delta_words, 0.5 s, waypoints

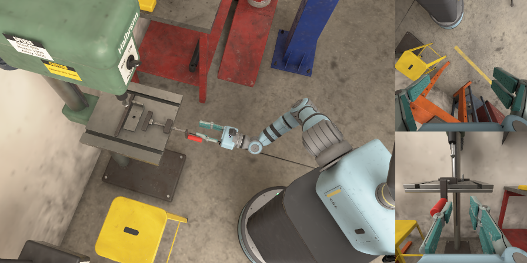R 13 1240 499, -96 -2 29, 29 0 96, 38. L 110 940 -295, 0 100 0, 47 0 -88, 120. Camera 2156, 0 93 37, 100 0 0

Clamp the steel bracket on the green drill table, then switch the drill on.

R left 21 up 58 near 56 tipright 1 open 1 L left 1 down 1 near 1 tipaway 0
